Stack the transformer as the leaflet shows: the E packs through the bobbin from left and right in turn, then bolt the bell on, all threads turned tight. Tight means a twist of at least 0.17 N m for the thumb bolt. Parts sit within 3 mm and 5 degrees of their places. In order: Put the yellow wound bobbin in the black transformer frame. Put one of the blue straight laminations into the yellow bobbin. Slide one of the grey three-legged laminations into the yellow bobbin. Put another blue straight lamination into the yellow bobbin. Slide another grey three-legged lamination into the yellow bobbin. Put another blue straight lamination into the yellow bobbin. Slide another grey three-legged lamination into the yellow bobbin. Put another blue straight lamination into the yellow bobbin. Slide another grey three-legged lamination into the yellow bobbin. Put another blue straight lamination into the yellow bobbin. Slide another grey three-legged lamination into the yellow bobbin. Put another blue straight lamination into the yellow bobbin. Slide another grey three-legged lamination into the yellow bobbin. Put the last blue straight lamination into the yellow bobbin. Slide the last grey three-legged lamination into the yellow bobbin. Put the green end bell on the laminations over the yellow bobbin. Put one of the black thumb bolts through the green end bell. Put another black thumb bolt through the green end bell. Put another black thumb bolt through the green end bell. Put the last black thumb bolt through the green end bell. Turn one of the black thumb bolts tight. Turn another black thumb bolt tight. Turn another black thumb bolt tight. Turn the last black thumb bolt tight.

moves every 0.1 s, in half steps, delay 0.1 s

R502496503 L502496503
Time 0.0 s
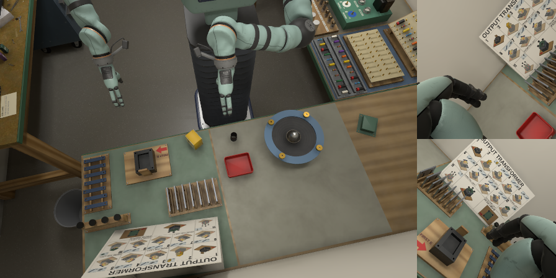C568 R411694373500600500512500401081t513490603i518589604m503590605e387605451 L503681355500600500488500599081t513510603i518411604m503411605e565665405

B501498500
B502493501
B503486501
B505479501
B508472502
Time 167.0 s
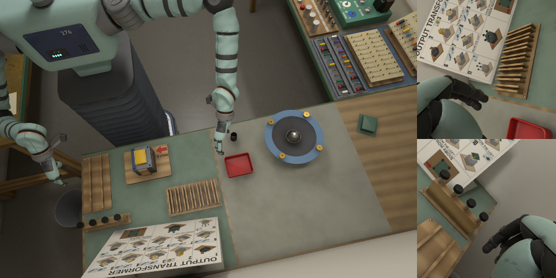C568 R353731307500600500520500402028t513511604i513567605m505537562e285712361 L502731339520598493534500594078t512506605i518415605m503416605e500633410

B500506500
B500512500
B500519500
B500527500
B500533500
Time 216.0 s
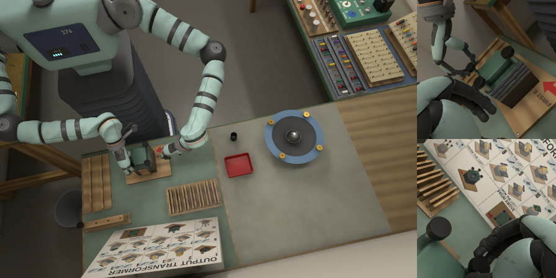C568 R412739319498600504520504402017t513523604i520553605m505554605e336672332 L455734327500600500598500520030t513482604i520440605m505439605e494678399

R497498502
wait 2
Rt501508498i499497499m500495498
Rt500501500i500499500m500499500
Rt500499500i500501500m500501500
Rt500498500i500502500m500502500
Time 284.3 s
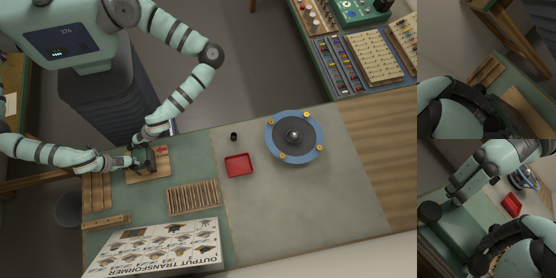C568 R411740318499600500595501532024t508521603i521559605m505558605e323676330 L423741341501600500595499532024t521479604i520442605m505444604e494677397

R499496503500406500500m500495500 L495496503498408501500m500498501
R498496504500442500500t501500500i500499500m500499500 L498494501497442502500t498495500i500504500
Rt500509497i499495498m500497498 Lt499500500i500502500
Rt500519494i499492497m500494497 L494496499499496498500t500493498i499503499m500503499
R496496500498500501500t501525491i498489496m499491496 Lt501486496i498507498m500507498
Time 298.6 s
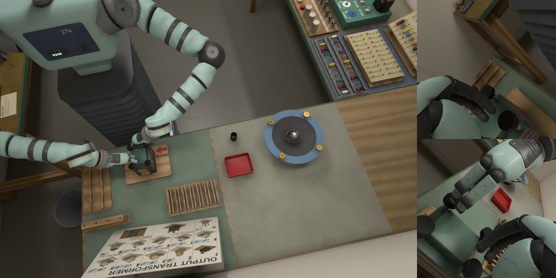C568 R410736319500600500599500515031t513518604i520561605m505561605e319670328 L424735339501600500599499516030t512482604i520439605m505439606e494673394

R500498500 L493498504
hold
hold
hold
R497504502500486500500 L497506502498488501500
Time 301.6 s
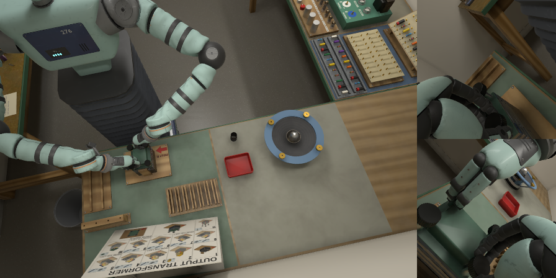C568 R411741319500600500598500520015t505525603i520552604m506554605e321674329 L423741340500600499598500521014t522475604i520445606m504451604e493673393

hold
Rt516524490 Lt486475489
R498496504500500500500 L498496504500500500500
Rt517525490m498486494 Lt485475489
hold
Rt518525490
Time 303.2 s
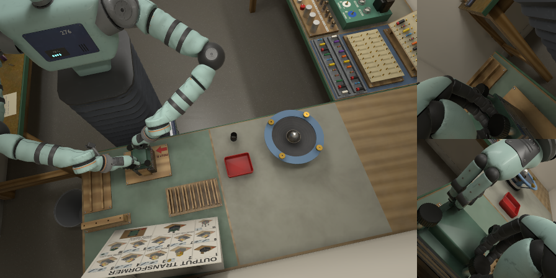C568 R411741319500600501598500521019t509523604i521554605m504556605e321674329 L422741340499600499598501520002t502463599i520446605m506449604e493673393

R500492500498502501500t501494500i500506500m500505500 L499494506t512515502
R500484500t503491500i500508500m501508500 L498486501t504503500i500499500
R497476499t502494500i500506500m501505500 L499476498t500497500
R490470499m501503500 L503468498
R479466504t501500501 L514466500
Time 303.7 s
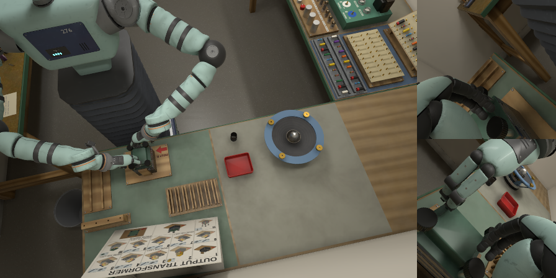C568 R411738319499600500598501520035t511515604i521562605m504563605e321672328 L423738341500600500598500520039t514488604i520436605m506436605e494671393

R453468508 L543468504
R428472513 L569472504t500499500
R413474515i499500501 L582474502m500501500
R406476517502500499500 L588474501
R405476515 L588474501
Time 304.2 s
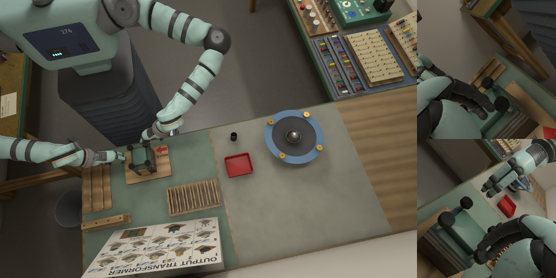C568 R397730320500600499598500520036t512515605i520563605m505564605e305666326 L438730341500600499598500520037t513485604i520436605m506436605e499664401

R409476513e419472514 L584476501
R427480511 L564482500
R449486509 L540488500
R473492506 L517492501
R490496504
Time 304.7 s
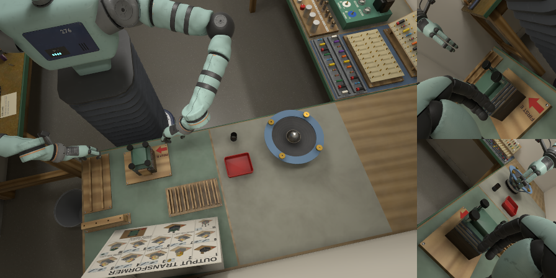C568 R377725323501600500598499520036t512515605i520563606m505564605e285660330 L456725341500600500598500520036t513485604i520436605m506437605e502658408

L498496501
hold
hold
hold
hold
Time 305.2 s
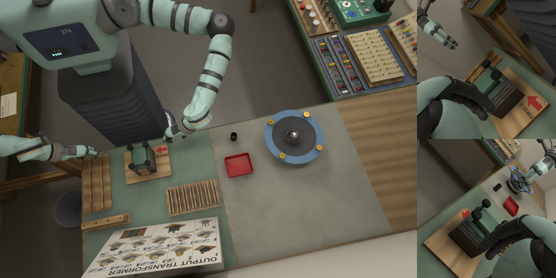C568 R375725324500600500598500520036t512515605i520563606m505564605e284660330 L458725341500600500598500519036t513485604i520436605m506437605e502658408

hold
hold
hold
hold
hold
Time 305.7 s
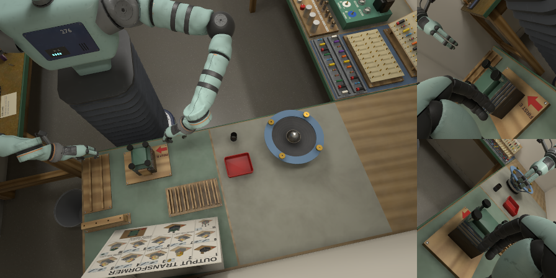C568 R375725324500600500598500520036t512515605i520563606m505564605e284660330 L458725341500600500598500520036t513485604i520436605m506437605e502658408

done
